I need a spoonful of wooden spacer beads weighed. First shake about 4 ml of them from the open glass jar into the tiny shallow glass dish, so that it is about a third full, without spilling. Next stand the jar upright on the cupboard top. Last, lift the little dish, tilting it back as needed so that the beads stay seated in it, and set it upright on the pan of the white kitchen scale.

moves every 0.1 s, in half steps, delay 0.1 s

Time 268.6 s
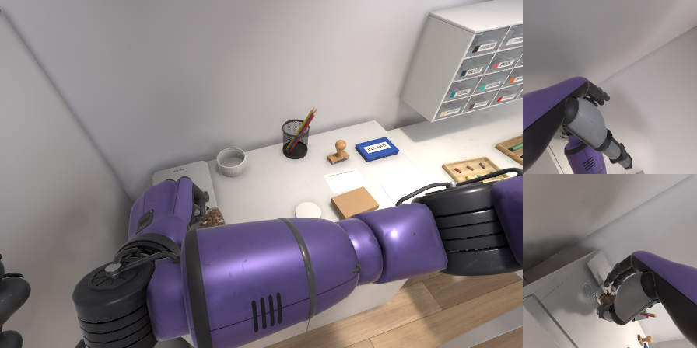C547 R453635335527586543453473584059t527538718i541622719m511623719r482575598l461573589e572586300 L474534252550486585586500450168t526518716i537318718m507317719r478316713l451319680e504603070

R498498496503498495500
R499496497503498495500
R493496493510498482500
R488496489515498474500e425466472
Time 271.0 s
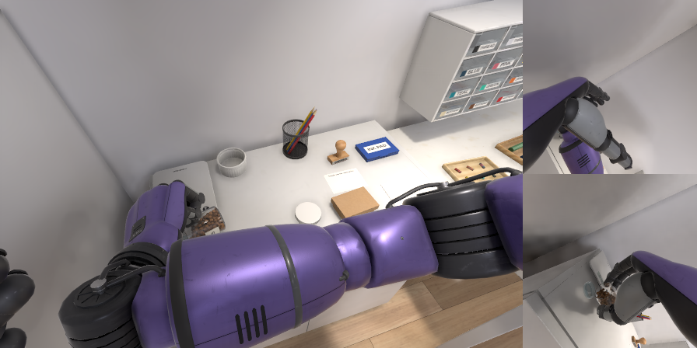C547 R452636335532583547450473582059t527538718i542621719m511623719r482575598l461573589e567584298 L474534252550486586586500450168t526518716i537318718m507317719r478316713l451319680e504603070

hold
hold
hold
R499496497502500497500
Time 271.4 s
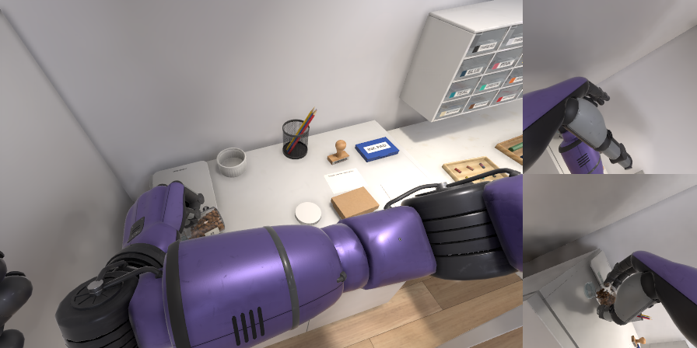C547 R452636335532582547451473583059t527538718i542621719m511623719r482575598l461573589e567584298 L474534252550486586586500450168t526518716i537318718m507317719r478316713l451319680e504603070

R493494493513500482500
R488494489518500471500
R495494494506500492500
R511494505488498521500e527506521
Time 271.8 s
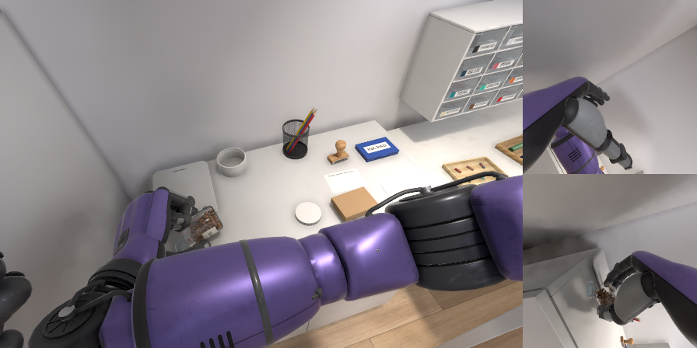C547 R450635334542574552448473581059t527538718i542622719m511623719r482575598l461573589e559581294 L473534252550485586587500450168t526518716i537318718m507317719r478316713l451319680e504603070

R519494511487498523500
hold
R499500497
hold
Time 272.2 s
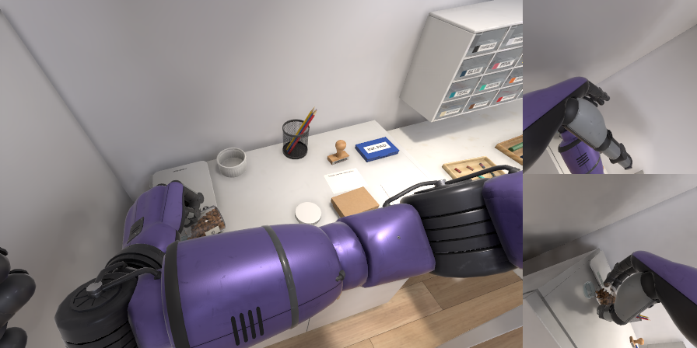C547 R452636336534581548450472582059t527538718i542621719m511623719r482575598l461573589e566583299 L474534252550486586586500450168t526518716i537318718m507317719r478316713l451319680e504603070

hold
hold
hold
hold
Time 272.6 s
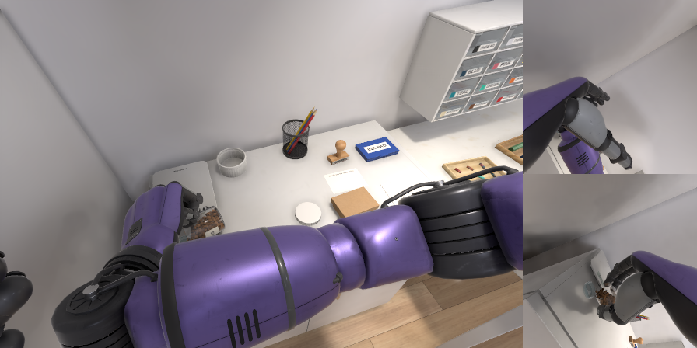C547 R452636335534581548450472582059t527538718i542621719m511623719r482575598l461573589e566583298 L474534252550486586586500450168t526518716i537318718m507317719r478316713l451319680e504603070

R493496493510500482500
R486494488519500469500
R494494491506500492500
R510494502488498521500
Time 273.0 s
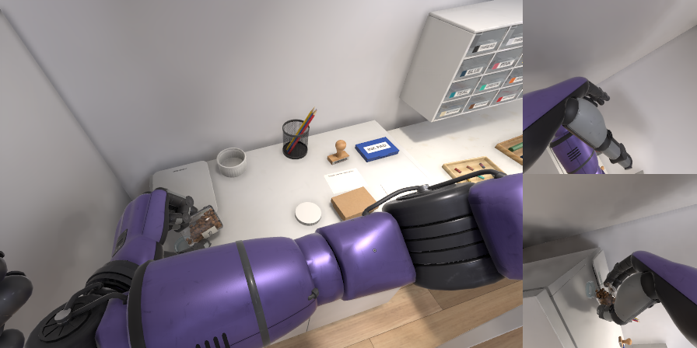C547 R450635334544572554447473580059t527538718i542622719m511623719r482575598l461573589e558580294 L473534252550486586586500450168t526518716i537318718m507317719r478316713l451319680e504603070

R519494511487498523500
hold
hold
R498498496
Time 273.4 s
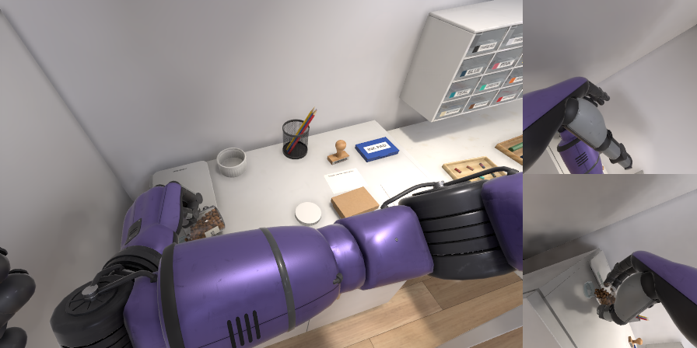C547 R452635335535580548449473582059t527538718i542621719m511623719r482575598l461573589e565583298 L474534252550486586586500450168t526518716i537318718m507317719r478316713l451319680e504603070

hold
R506496502500500500500
hold
hold
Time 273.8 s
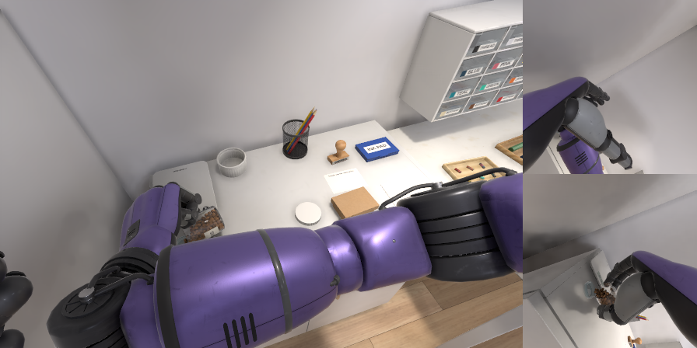C547 R452635335535580549449473582059t527538718i542621719m511623719r482575598l461573589e565583298 L474534252550486586586500450168t526518716i537318718m507317719r478316713l451319680e504603070

R493496493511500484500
R490494490517500473500
R496494495505500493500
R512494504488498521500
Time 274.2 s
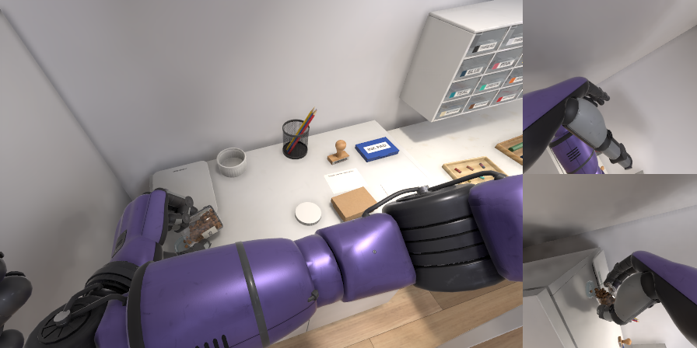C547 R450635334544572553447473580059t527538718i542621719m511623719r482575598l461573589e558580294 L473534251550485586587500450168t526518716i537318718m507317719r478316713l451319680e504603070

R520496509487498523500
R513498506493500510500
hold
L498500496
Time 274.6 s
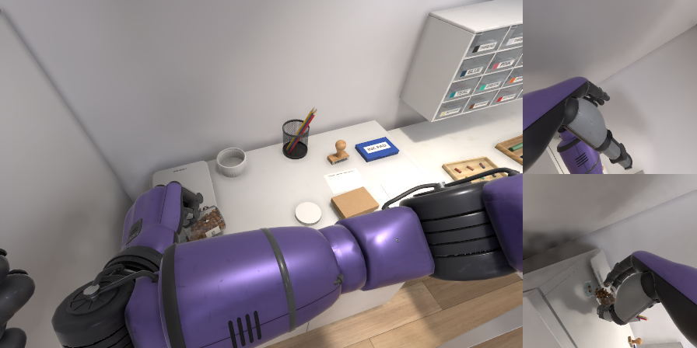C547 R452636335535580548449473582059t527538718i542621719m511623719r482575598l461573589e565583298 L473534252550486586587500450168t526518716i537318718m507317719r478316713l451319680e504603070

R503494499
hold
R502496501
R502496501
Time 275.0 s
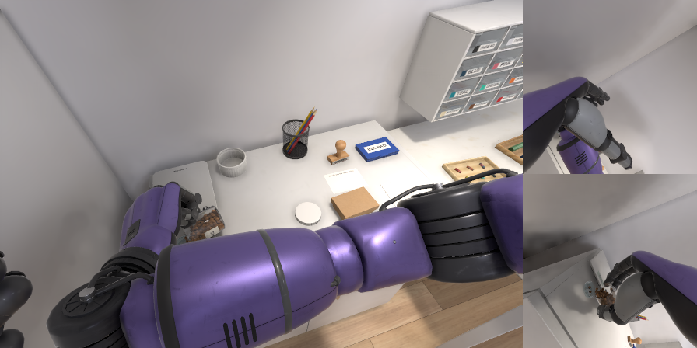C547 R452635335536580548449473582059t527538718i542621719m511623719r482575598l461573589e565583297 L474534252550486585586500450168t526518716i537318718m507317719r478316713l451319680e504603070

hold
hold
hold
hold
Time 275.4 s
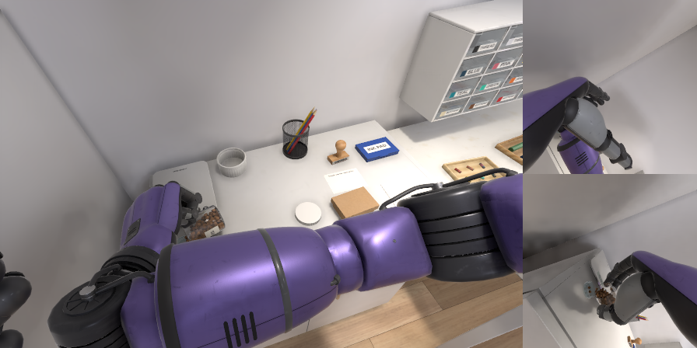C547 R452635336536580548449473582059t527538718i542621719m511623719r482575598l461573589e565583297 L474534252550486585586500450168t526518716i537318718m507317719r478316713l451319680e504603070

R491496492511500484500e442474479
R485496487519500472500e416462463
R493496493505500493500
R510496502485498521500
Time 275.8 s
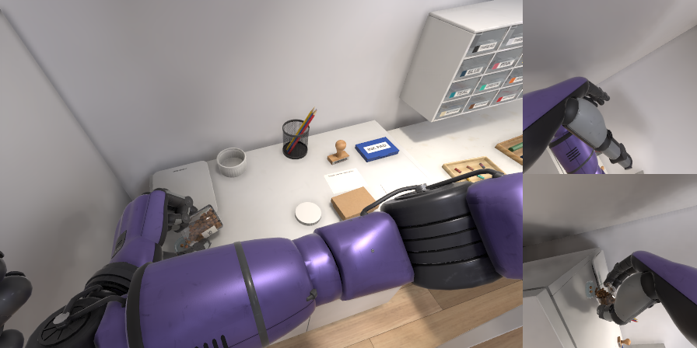C547 R450635334545571554447472580059t527538718i542621719m511623719r482575598l461573589e557580295 L473534252550486586586500450168t526518716i537318718m507317719r478316713l451319680e504603070

R519494511484498523500
hold
hold
hold
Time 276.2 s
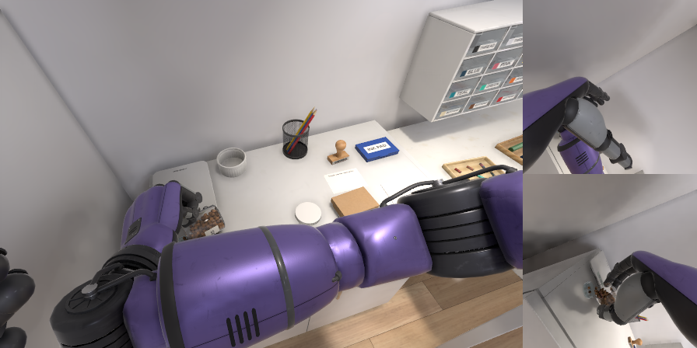C547 R452635336535580548449473582059t527538718i542621719m511623719r482575598l461573589e565583298 L474534252550486586586500450168t526518716i537318718m507317719r478316713l451319680e504603070

hold
hold
hold
R502498497
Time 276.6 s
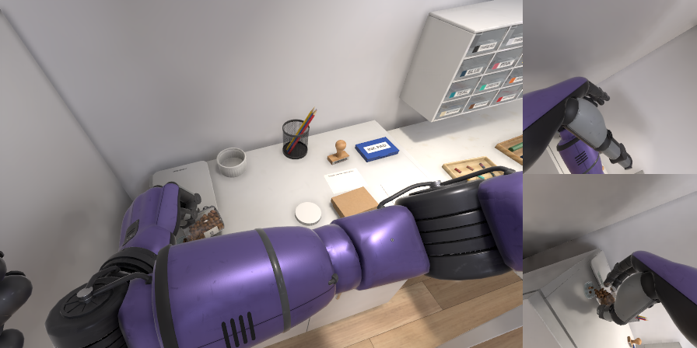C547 R452635335536580549449473582059t527538718i542621719m511623719r482575598l461573589e564583298 L474534252550486586586500450168t526518716i537318718m507317719r478316713l451319680e503603070

hold
hold
hold
hold
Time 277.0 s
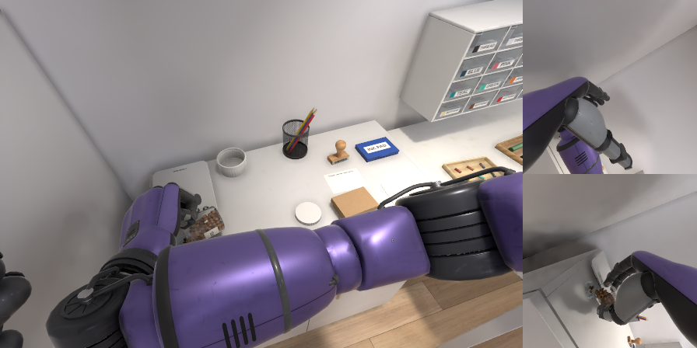C547 R452636335536580549449473582059t527538718i542621719m511623719r482575598l461573589e564583298 L474534252550486585586500450168t526518716i537318718m507317719r478316713l451319680e504603070

R499496497502500497500
R491496489510500485500
R485496483516500477500
R494494491503500495500
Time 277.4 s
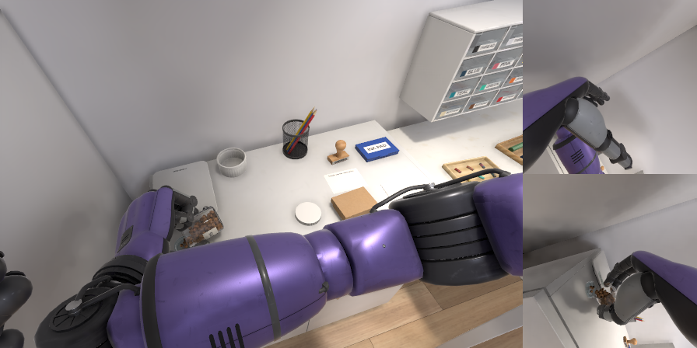C547 R451635334542574552447473581059t527538718i542621719m511623719r482575598l461573589e561582296 L474534252550486586586500450168t526518716i537318718m507317719r478316713l451319680e504603070

R510494502488498521500
R518494510487498523500
R513498506493500510500
hold
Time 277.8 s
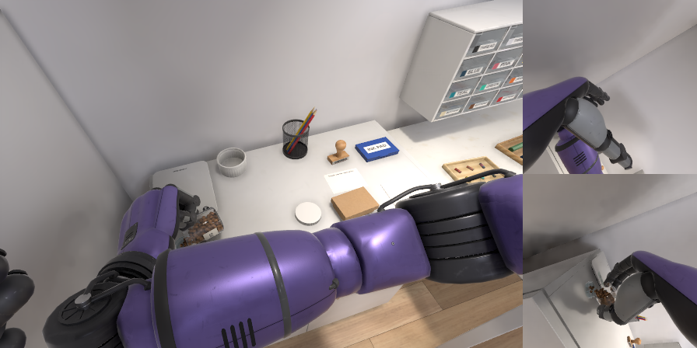C547 R452635334535580548449473582059t527538718i542621719m511623719r482575598l461573589e565583297 L474534252550486585586500450168t526518716i537318718m507317719r478316713l451319680e504603070

hold
hold
hold
R501496498
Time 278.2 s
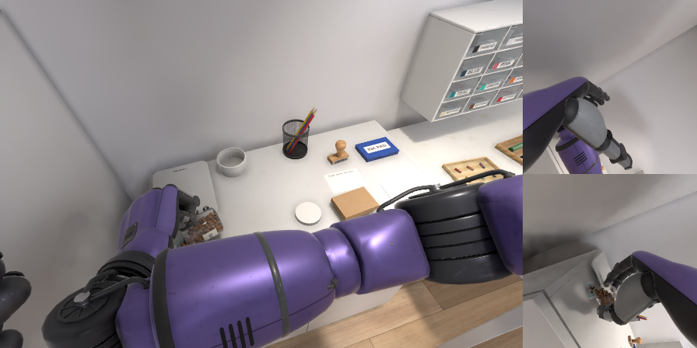C547 R451636334536580548450473582059t527538718i542621719m511623719r482575598l461573589e564583297 L474534252550486585586500449168t526518716i537318718m507317719r478316713l451319680e503603070

hold
hold
R493496495511500484500
R485496490518500471500
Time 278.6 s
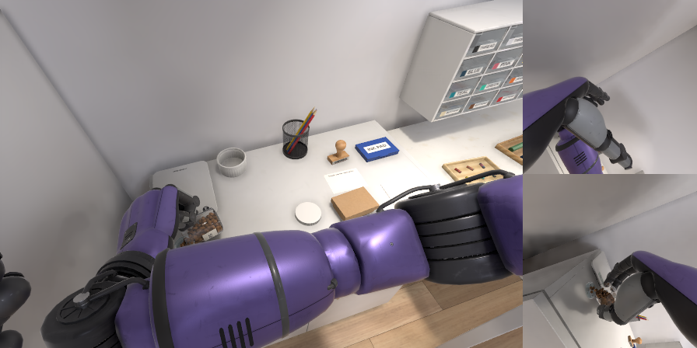C547 R451635334537579549449473582059t527538718i542621719m511623719r482575598l461573589e564583297 L474534252550486585586500450168t526518716i537318718m507317719r478316713l451319680e504603070

R493496493505500493500
R510494502488498521500e527508521
R520494509486498524500
hold
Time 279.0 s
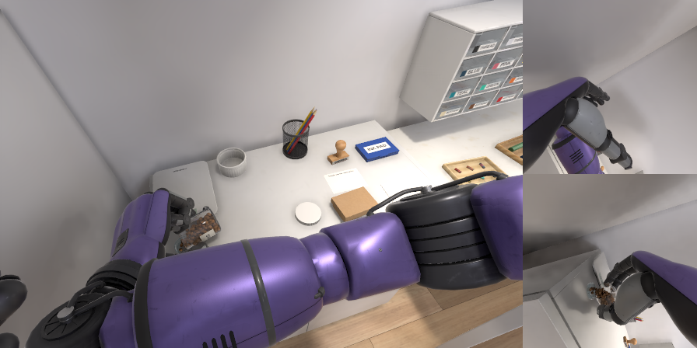C547 R451635334537578550449472581059t527538718i542621719m511623719r482575598l461573589e560581295 L474534252550486585586500449168t526518716i537318718m507317719r478316713l451319680e503603070

hold
hold
R503494499
hold
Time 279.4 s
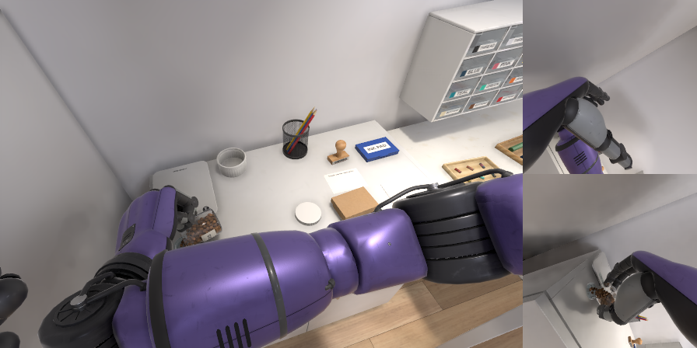C547 R451636334536580549449473582059t527538718i542621719m511623719r482575598l461573589e563583297 L473534252550486585586500449168t526518716i537318718m507317719r478316713l451319680e503603070

hold
hold
hold
R495496494511500484500
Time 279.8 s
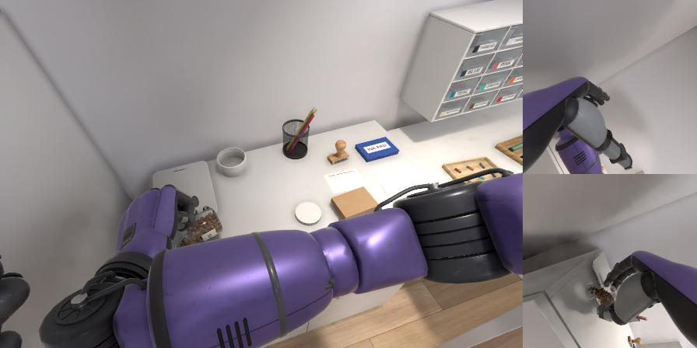C547 R451636334536580549450473582059t527538718i542621719m511623719r482575598l461573589e563583297 L474534252550486585586500450168t526518716i537318718m507317719r478316713l451319680e504603070

R488496489517500473500
R496494492503500495500
R512494504487498523500
R519494511487498523500
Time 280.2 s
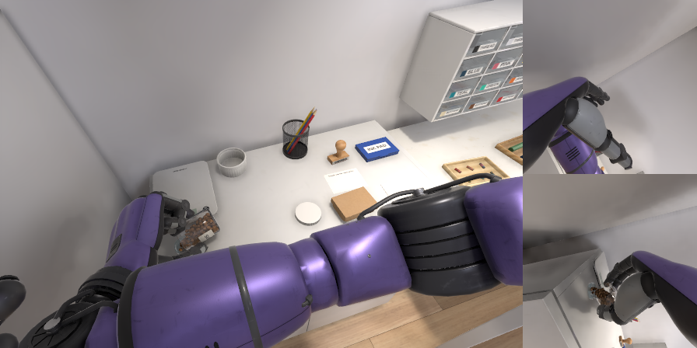C547 R450635333539577551448472581059t527538718i542622719m511623719r482575598l461573589e561582295 L473534251550485585586500450168t526518716i537318718m507317719r478316713l451319680e503603070

hold
hold
hold
hold
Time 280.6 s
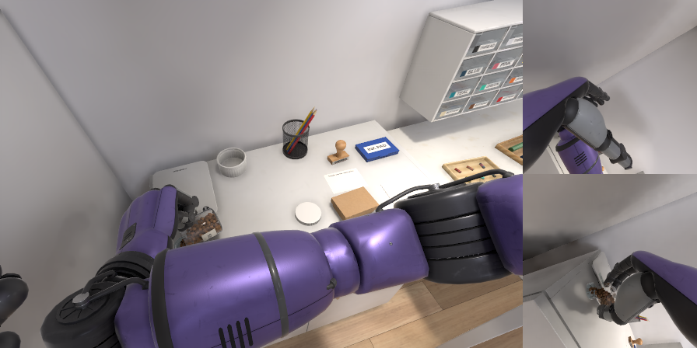C547 R450636334536580549449473582059t527538718i542621719m511623719r482575598l461573589e563583297 L473534252550485585586500450168t526518716i537318718m507317719r478316713l451319680e503603070

hold
hold
hold
hold
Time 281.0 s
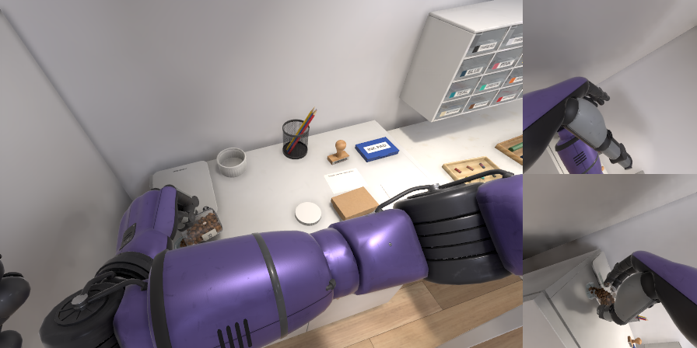C547 R451636334536579549449472582059t527538718i542621719m511623719r482575598l461573589e563583297 L473534252550486586586500450168t526518716i537318718m507317719r478316713l451319680e504603070

R493496493510500482500
R486496488518500471500
R493494493505500493500
R510494502488498521500
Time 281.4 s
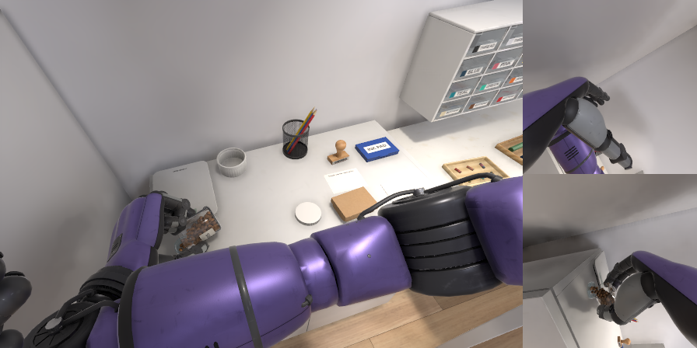C547 R449635333546571554447473580059t527538718i542621719m511623719r482575598l461573589e556580293 L473534252550486586587500450168t526518716i537318718m507317719r478316713l451319680e504603070

R519494511487498523500
hold
hold
hold
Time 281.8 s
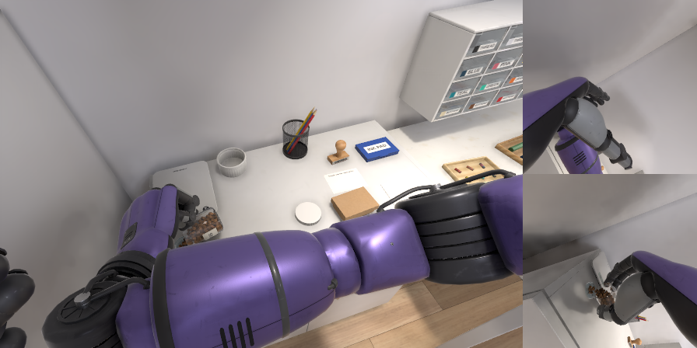C547 R450636334536579549449473582059t527538718i542621719m511623719r482575598l461573589e563583296 L473534252550486586587500450168t526518716i537318718m507317719r478316713l451319680e504603070

hold
hold
hold
hold
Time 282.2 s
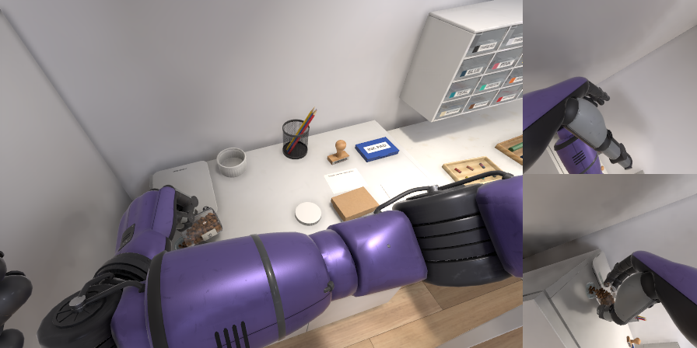C547 R451636334537579549449473582059t527538718i542621719m511623719r482575598l461573589e563583296 L474534252550486586586500450168t526518716i537318718m507317719r478316713l451319680e504603070

hold
hold
hold
hold
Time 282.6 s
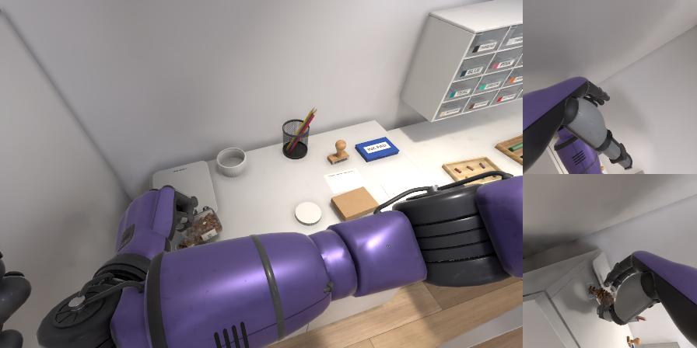C547 R451636334537579549449473582059t527538718i542621719m511623719r482575598l461573589e563583296 L474534252550486585586500450168t526518716i537318718m507317719r478316713l451319680e504603070

hold
hold
hold
hold
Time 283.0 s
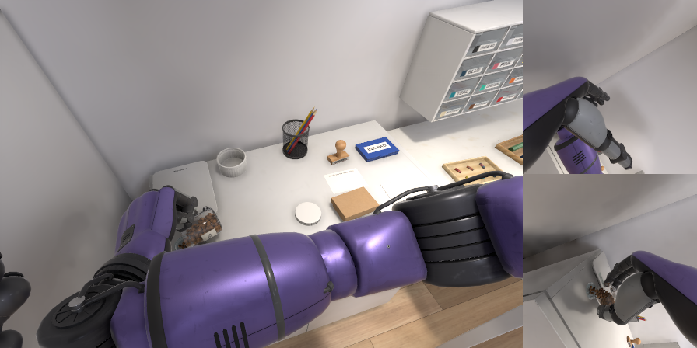C547 R451636334537579549449473582059t527538718i542621719m511623719r482575598l461573589e563583296 L474534252550486585586500450168t526518716i537318718m507317719r478316713l451319680e504603070

hold
hold
hold
R507494500493500510500e502496508
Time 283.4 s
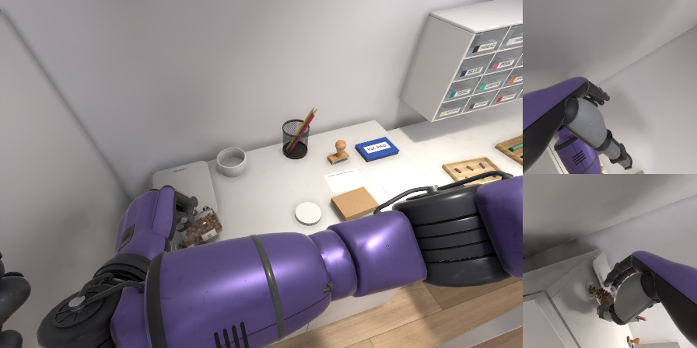C547 R451636334537579549449473582059t527538718i542621719m511623719r482575598l461573589e563583296 L474534252550486585586500450168t526518716i537318718m507317719r478316713l451319680e504603070

R512490504489500519500
R516484509485500526500
R518482510482500529500
R520474514480500532500
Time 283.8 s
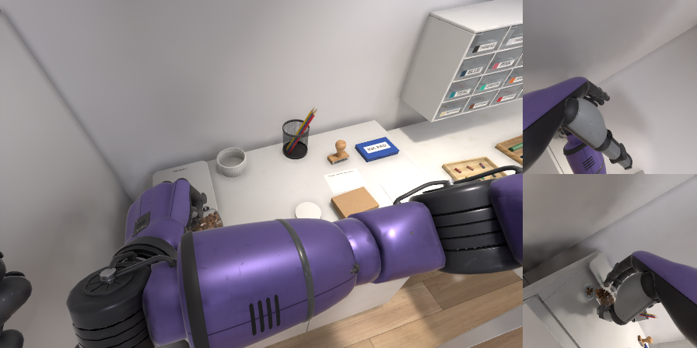C547 R452634334523588541453473584059t527538718i542621719m511623719r482575598l461573589e571585300 L474534252550486585586500449168t526518716i537318718m507317719r478316713l451319680e503603070

R525468517479502534500
R532464524478502536500
R536466530478500536500e582508533
R539468535478498536500
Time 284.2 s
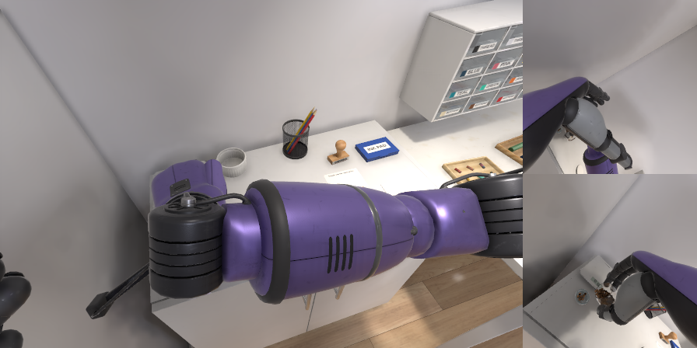C547 R456628337496597524459476588059t527538718i542621719m511623719r482575598l461573589e590590306 L474534252550486585586500449168t526518716i537318718m507317719r478316713l451319680e503603070

R541470536479498534500
R544474535478500536500
R543478537478500536500
R544490538478498536500e602494515
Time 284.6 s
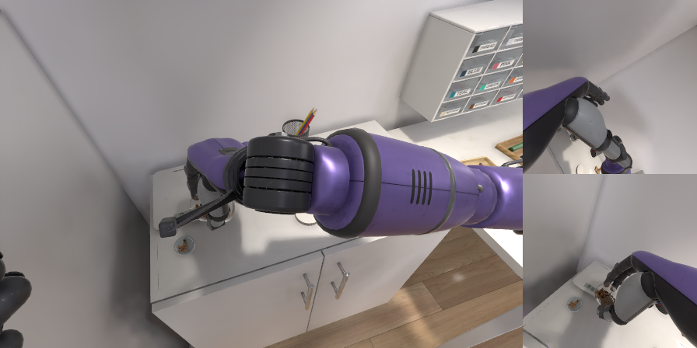C547 R462622344469595505462483591059t527538718i542621719m511623719r482575598l461573589e616591313 L474534252550486585586500449168t526518716i537318718m507317719r478316713l451319680e503603070

R545500541478498536500e604488511
R546506542477498537500e601486505
R548510543475496536500e594484502
R548514543476498535500e582484498
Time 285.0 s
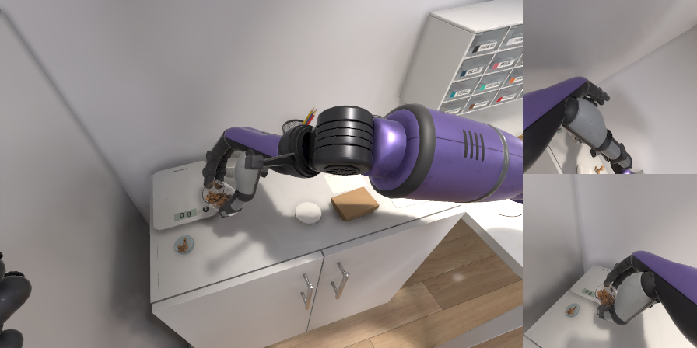C547 R469622351445582486462491592059t526538718i542621719m511623719r482575598l461573589e643588317 L474534252550486585586500449168t526518716i537318718m507317719r478316713l451319680e503602070

R546514542476500535500e566482500
R543522537478500531500e549482503
R538530533482500526500e527484507
R528540527489502516500
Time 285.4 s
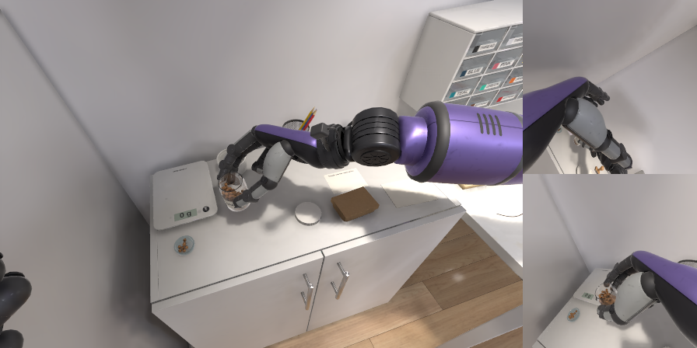C547 R477624358428562469459498591059t526538718i542621719m511623719r482575598l461573589e664580319 L474534252550486585586500450168t526518716i537318718m507317719r478316713l451319680e503603070

R519544518494504508500
R512540508
R508526503500504500500
R504512501
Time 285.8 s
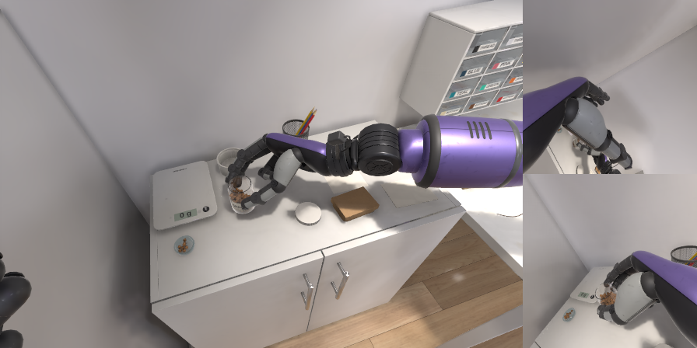C547 R480632361423554466459499591059t526538718i542621719m511623719r482575598l461573589e668578319 L474534252550486585586500450168t526518716i537318718m507317719r478316713l451319680e504603070

hold
hold
hold
hold
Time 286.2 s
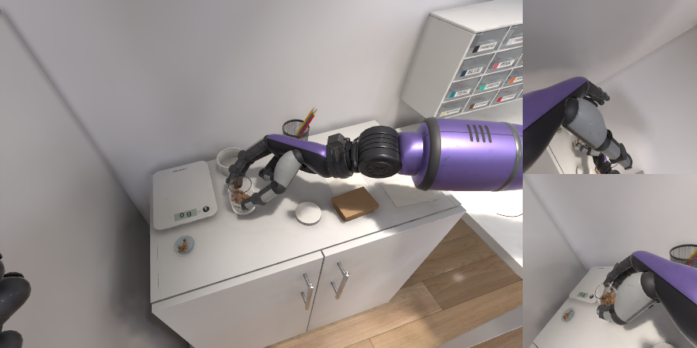C547 R480633362423555467460500592059t527538718i542621719m511623719r482575598l461573589e668579318 L474534252550486585586500450168t526518716i537318718m507317719r478316713l451319680e504603070

R503506499t500518497i499490499m499492498
Rt500504500i500498500m500498500
Rt500499500i500501500m500501500l500500501
Rt500498500i500502500m500502500l500500501
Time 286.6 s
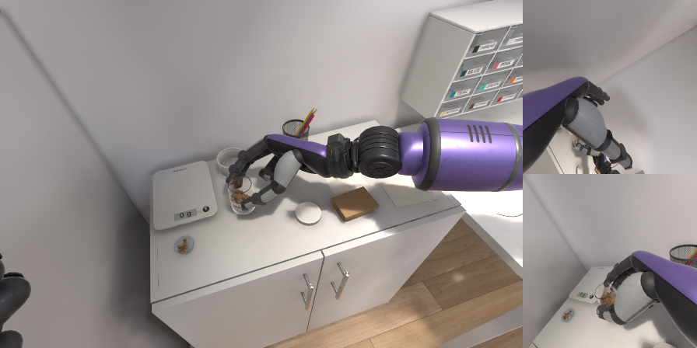C547 R480633362423555467460500592061t527536718i542622720m511624720r482575598l461573589e668579318 L474534252550486585586500450168t526518716i537318718m507317719r478316713l451319680e504603070

Rt500497500i500504500m500504500l501500500
Rt500496500i500507500m500506500r500499501l501499501
R501500498500500500500t499488500i500514500m500513500r501496505l502497505
Rt499492500m500510500r501494508l501498504
